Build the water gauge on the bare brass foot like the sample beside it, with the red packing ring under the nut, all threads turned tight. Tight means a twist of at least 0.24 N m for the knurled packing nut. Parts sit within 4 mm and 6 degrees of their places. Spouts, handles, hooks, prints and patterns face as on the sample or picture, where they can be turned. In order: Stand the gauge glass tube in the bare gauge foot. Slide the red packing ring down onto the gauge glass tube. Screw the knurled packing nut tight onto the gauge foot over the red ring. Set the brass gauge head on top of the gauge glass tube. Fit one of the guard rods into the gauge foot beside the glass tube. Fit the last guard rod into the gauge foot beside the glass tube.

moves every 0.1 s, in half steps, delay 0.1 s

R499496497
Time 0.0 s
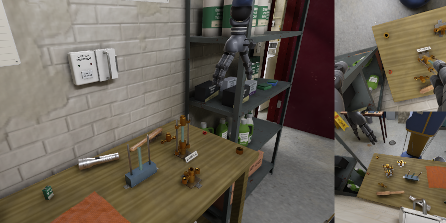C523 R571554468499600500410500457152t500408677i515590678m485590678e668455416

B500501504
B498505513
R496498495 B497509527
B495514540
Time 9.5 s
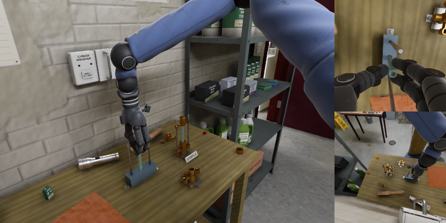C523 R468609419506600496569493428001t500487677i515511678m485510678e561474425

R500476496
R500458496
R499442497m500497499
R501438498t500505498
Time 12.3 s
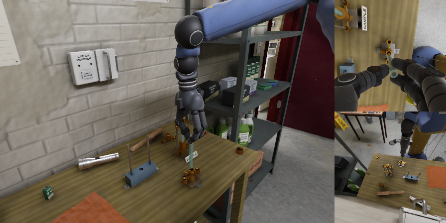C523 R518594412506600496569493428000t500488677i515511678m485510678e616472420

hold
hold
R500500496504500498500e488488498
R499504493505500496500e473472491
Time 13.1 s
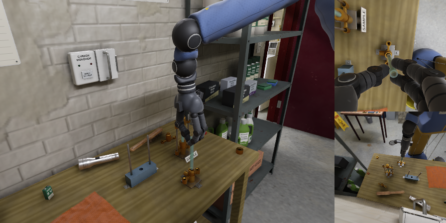C523 R518595412508600498569493428000t500488677i515511678m485510678e612467418

R499498497
R498502496
R499506497
R499508497
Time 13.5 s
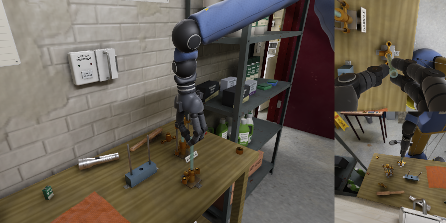C523 R518596412508600498569493428000t500488677i515511678m485510678e611467419

R501508498
R501508498
R500508496
R500508496
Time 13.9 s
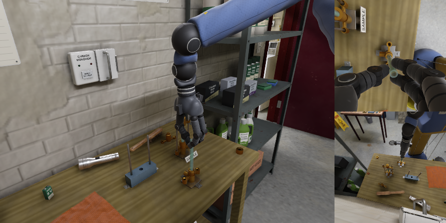C523 R518599412508600498569493428000t500488677i515511678m485510678e611468419

R500508496
R499508497
R501506498
R501506498
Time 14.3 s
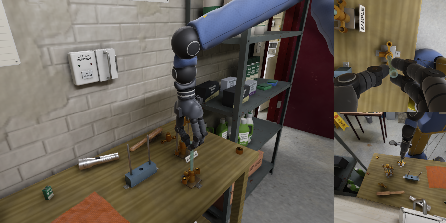C523 R518601412508600498569493428000t500488677i515511678m485510678e610469420

R502506497
R500504496
hold
R501496498
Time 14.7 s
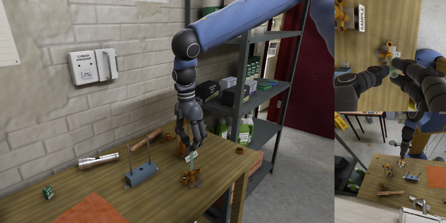C523 R518602412508600498569493428000t500488676i515511678m485510678e609470421

R501496498
hold
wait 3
Rt500503499i500497499m500497500
Rt500489505i500511504m500511504
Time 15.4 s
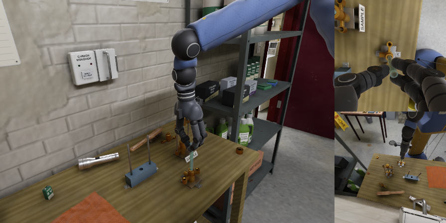C523 R518601412508600498569493428000t500488676i515511678m485510678e610470420

Rt500461509i500539508m500528507
Rt500442507i500554506m500566504
Rt500439498i500559499m500567498
Rt500456492i500540495m500542496
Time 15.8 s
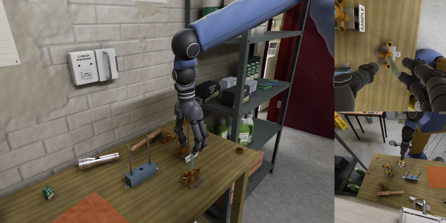C523 R518602412508600498569493428084t500445686i515551686m485552686e610470420

Rt500474492i500528493m500526493
Rt500487495i500517495
Rt500495498
Rt500497499i500505498
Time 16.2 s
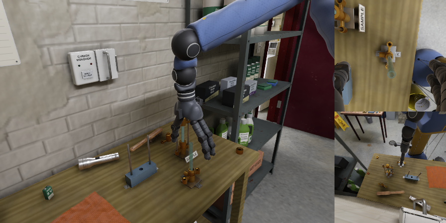C523 R518601412508600498569493428152t500410677i515587679m485588679e610470420

Rt500498499
hold
hold
hold
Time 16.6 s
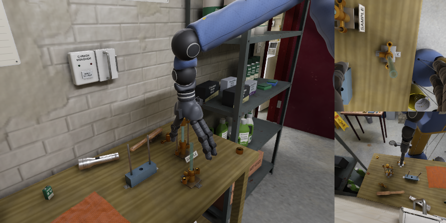C523 R518601412508600498569493428152t500408676i515590678m485590678e610470420

hold
hold
hold
R501484498t500507500i500494500m500495500
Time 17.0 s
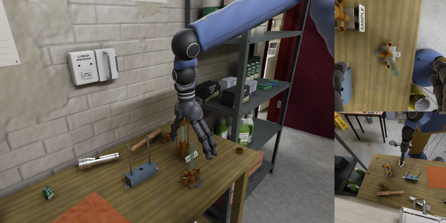C523 R518601412508600498569493428152t500408676i515590678m485590678e610470420

R505468503502500501500t500513500i500488500m500489499
R518460517t500512500i500488500m500489500
R533462530501500503500t500510500i500489499m500490499e548488476
R550474549t500507500i500489500m500489500e558482471
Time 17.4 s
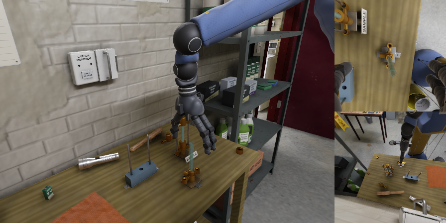C523 R520596415507600498569494428136t500420677i515578678m485579678e617468417

R562484565502500501500t500506500i500489500m500489500e568500477
R565502571502500501500t500506500i500488500m500489500e568528490
R563516575503500502500t500506500i500488500m500489500e562536496
R558526576503500502500t500507500i500488500m500489500
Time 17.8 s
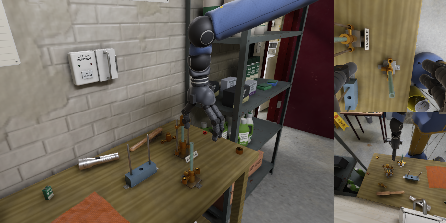C523 R533594429505600498569495428114t500428677i515564678m485566678e631471413

R551532577t500508500i500488500m500488500
R544536577503500502500t500509500i500488500m500488500
R537540581t500509500i500488496m500488499
R533540583503500502500t500509500i500488490m500488493
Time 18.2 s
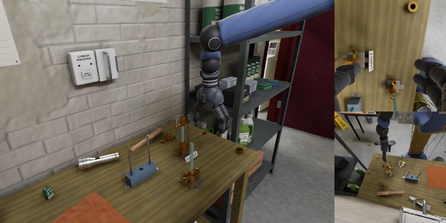C523 R544603449503600499569498428088t500439677i515548677m485550678e638477414

R530542586t500509500i500487485m500488488
R522540586503500502500t500509500i500488486m500487484
R516540589505500503500t500510496i500489491m500489488
R512540589t500512490i500490496m500490493
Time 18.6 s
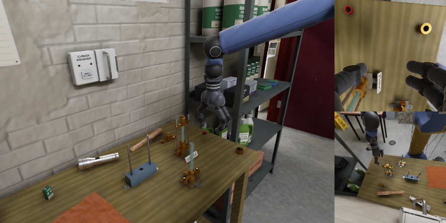C523 R549611465501600500569499428064t500448677i515534662m485535664e637484418

R509538590505500503500t500512486m500491498
R503538592t500512485i500495499m500494499
R502538591t500510491m500496500
R497538586503500502500t500508495
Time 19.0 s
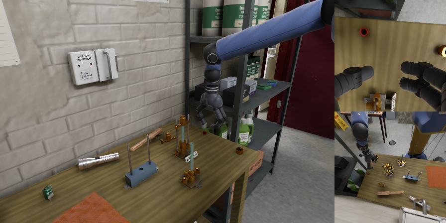C523 R550620485500600501569501428039t500464661i515525660m485526660e631492424

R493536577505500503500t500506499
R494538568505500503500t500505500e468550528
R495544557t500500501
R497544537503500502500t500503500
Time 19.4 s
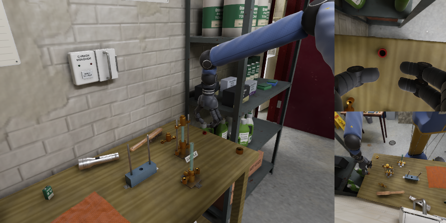C523 R549629502498600502569503428030t500472659i515525660m485525660e623500430

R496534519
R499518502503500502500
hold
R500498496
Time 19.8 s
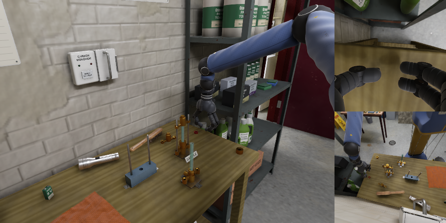C523 R549636506498600503569504428028t500474659i515525660m485525660e622503431

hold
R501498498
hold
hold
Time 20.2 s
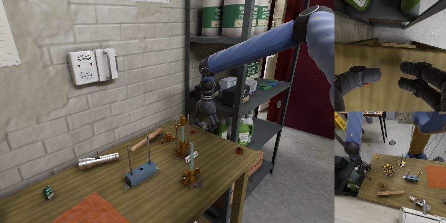C523 R549636506497600503569504428028t500474659i515525660m485525660e622503431

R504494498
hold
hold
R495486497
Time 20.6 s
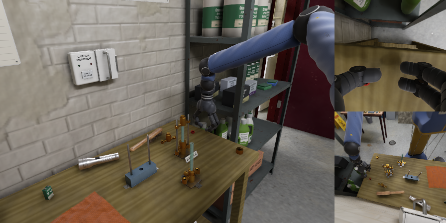C523 R549636506497600503569504428028t500474659i515525660m485525660e622503431

R487476499
R474468501
R465468505
R457476508
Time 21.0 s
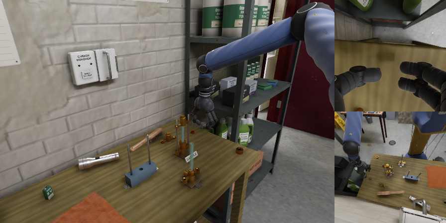C523 R544631507497600504569504428028t500474659i515525660m485525660e617499431

R455492507
R458512506
R463524504
R474526501
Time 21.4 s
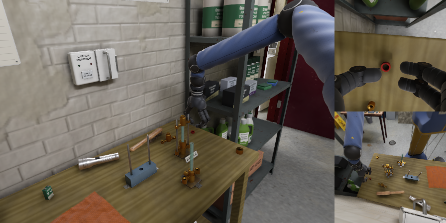C523 R535633509498600503569504428028t500474659i515525660m485525660e606498434

R483516502501500503500
R494506499
hold
hold
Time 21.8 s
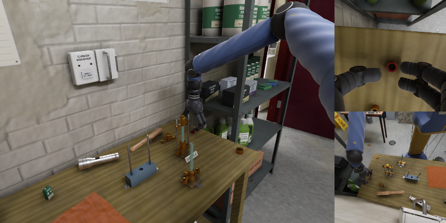C523 R533636510497600503569504428028t500474659i515525660m485525660e604499434

hold
hold
R502500497
R502504497
R502508497
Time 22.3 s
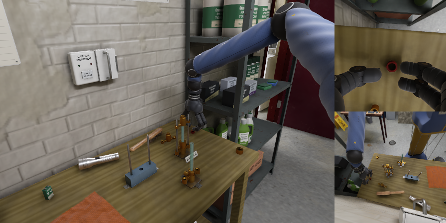C523 R533637510497600503569504428028t500474659i515525660m485525660e604499435

R500508496
R500506496
R502506497
R502508497
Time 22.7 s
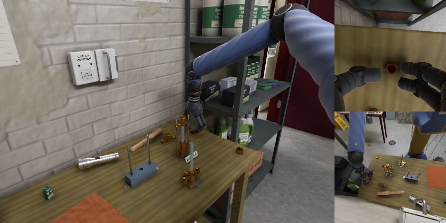C523 R533639510497600503569505428028t500474659i515525660m485525660e604500435

R502508497
R500506496
R500506496
R502508497
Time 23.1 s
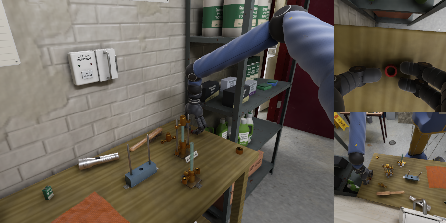C523 R533642509497600503569504428028t500474659i515525660m485525660e603501435

R502508497
R501508498
R502506497
R502494497
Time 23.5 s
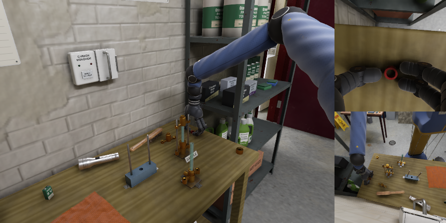C523 R533644509497600503569504428028t500474659i515524659m485524659e602502436

Ri500500501
hold
hold
hold
hold
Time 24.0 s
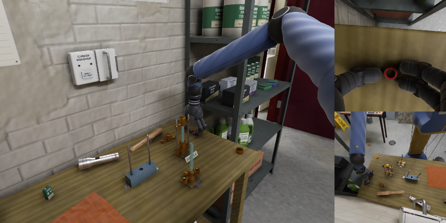C523 R533643509497600503569505428028t500474659i515525660m485525660e603502436

Rt500504500i500496500m500496500
Rt500505500i500495500m500495500
Ri500495500m500495500
Rt500503500i500495500m500495500
Rt500503500i500495500m500495500
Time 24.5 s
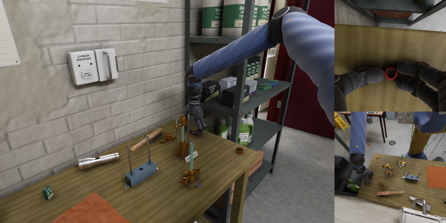C523 R533643509497600503569505428018t500479659i515519660m485519660e603502436

Ri500495500m500495500
Rt500503500i500495500m500495500
Rt500499500i500500499m500495500
Rm500495500
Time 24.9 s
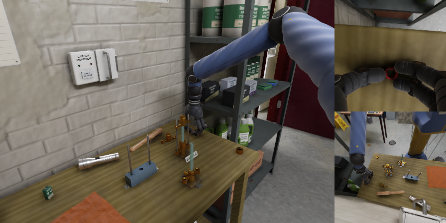C523 R533643509497600503569505428013t500480659i515516661m485514661e603502436

Rt500501499i500498499m500499499
Rt500504498i500496499m500499499
Rt500503499i500497500m500501499
R501494498t500503499m500500499
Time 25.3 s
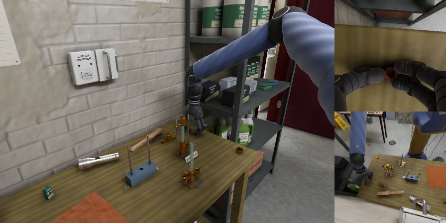C523 R533643509497600503569505428012t500480659i515516660m485513660e603502436

R501482498
R500468496m500498499
R500460496i500497498
R499462497
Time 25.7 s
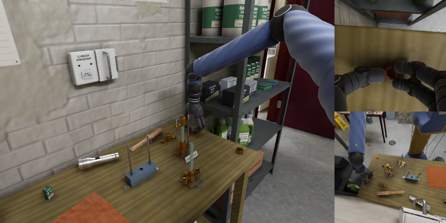C523 R533638509497600503569505428012t500481659i515516661m485514660e604500435

R501476498
hold
hold
hold
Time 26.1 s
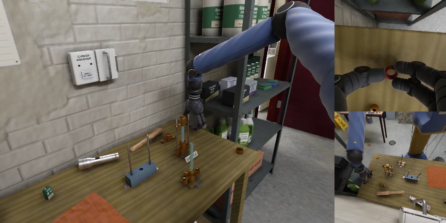C523 R533636509497600503569505428011t500481659i515516661m485514660e604499434

R502484485
R502470471
R504452452
R508442438e542490487
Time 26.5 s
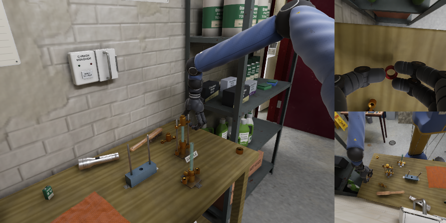C523 R533631504497600504569505428011t500481659i515516661m485514660e610496432

R509438431499500497500e551502487
R510440430i500496497
R510440430
R510440430t500503499i500495497e531478481
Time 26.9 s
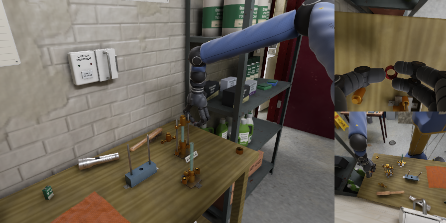C523 R535619490497600504569505428011t500481659i515516660m485514660e623496428

R509436427498502496500e516442472
R512432422e511424465
R514426414e523436463
R514428409497500498500
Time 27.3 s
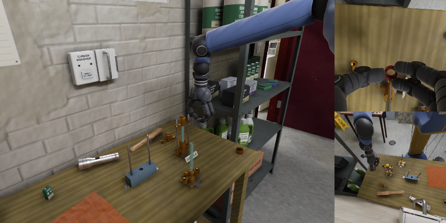C523 R537605474499600504569504428011t500481659i515516660m485514660e629482420

R509432406
R497444404e510448466
R486456398498500496500e490432465
R471468392e482452478
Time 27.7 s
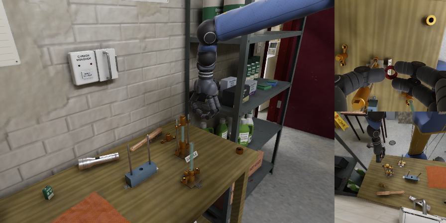C523 R537593454499600504569503427011t500481659i515516660m485514660e633471412

R463480392e482478495
R458492396497500498500
R456496395
R455500397
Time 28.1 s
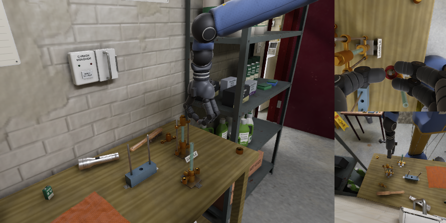C523 R527591429501600503569502427011t500481659i515516660m485514660e628465411

R457504397
R464512413
R472518431498500499500
R482524458
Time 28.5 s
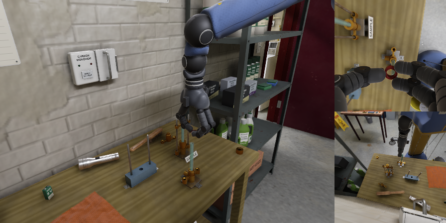C523 R520593413502600503569501427011t500481659i515516660m485514660e618462413

R489524478497500501500
R497514489
hold
hold
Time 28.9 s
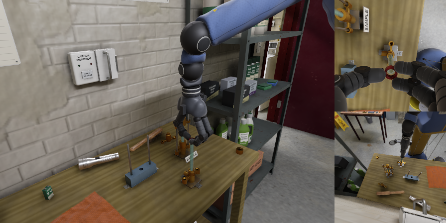C523 R519597411502600502569500427011t500481659i515516660m485514660e615463415

R500498496
hold
R501498498
R501498498
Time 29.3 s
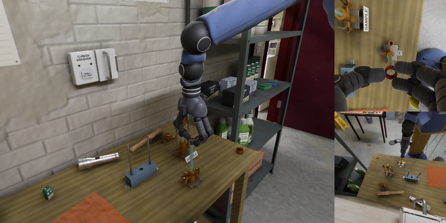C523 R519597411502600502569500427011t500481659i515516660m485514660e616464415

hold
R499498497
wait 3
R502498497
R502502497497500501500
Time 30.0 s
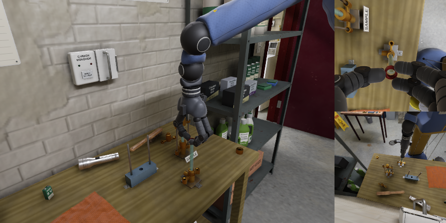C523 R519597411502600502569500427011t500481659i515516660m485514660e615464415

R500506496
R499510497499500502500
R501508498
R502508497
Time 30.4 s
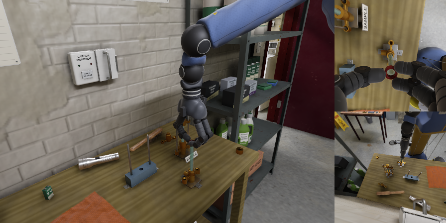C523 R519600411501600501569500427011t500481659i515515660m485513660e616466416

R500496496
hold
hold
hold
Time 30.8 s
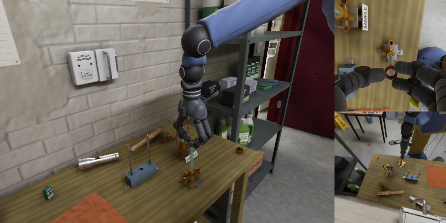C523 R519600411501600501569500427011t500481659i515515660m485514660e616466416

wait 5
Rt500502500m500499500
Rt500501500i500498499
Rt500500499i500501500m500501500
Rt500498500i500502500m500502500
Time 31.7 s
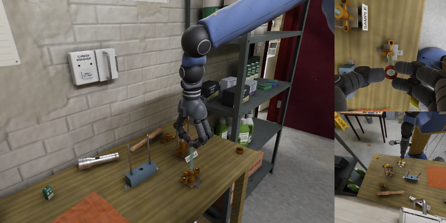C523 R519599411501600501569500427012t500480659i515515660m485514660e616466416

Rt500497500i500503500m500503500
Rt500497500i500503500m500504500
Rt500499500i500503500m500505500
hold
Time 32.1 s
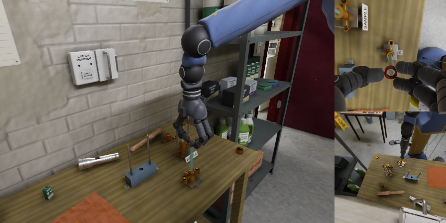C523 R519599411501600501569500427018t500478659i515519660m485518660e616466416

hold
R501500498493500505500
R501504498480500514500
R503508499475500520500
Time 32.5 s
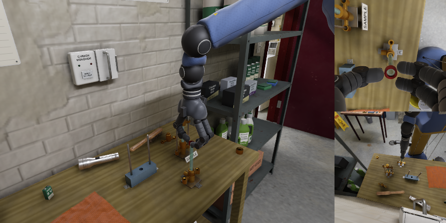C523 R519600411498600497569499427019t500478659i515520660m485520660e623472417

R503510499472500521500e587592512
R499510497472500521500e572562499
R498508496472502521500e561550493
R498504495479500516500e547542494
